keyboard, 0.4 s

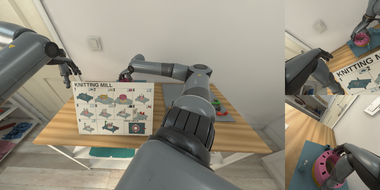R -127 437 638, -1 100 3, -86 -2 50, 96, tips 17 -14 121, 29 110 121, 6 112 123, -18 105 121. L -347 257 406, -1 100 0, 15 0 -99, 96, tips 17 13 122, 29 -106 123, 6 -107 125, -18 -107 121. Base. Head -58 42. Camera 1339, 0 67 74, 100 0 0

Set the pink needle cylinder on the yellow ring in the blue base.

R> f7 x2 thumb -1 0 0
